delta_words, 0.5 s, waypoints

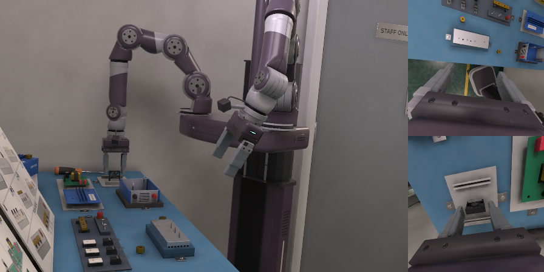R -309 387 1693, 0 100 0, -93 0 -35, 53. L 66 215 1125, -42 90 12, -27 -25 93, 94. Base. Camera 431, 1 14 99, 100 -7 0

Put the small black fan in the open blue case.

R down 5 tipaway 0 close 40 L right 0 tipaway 0 B500500500
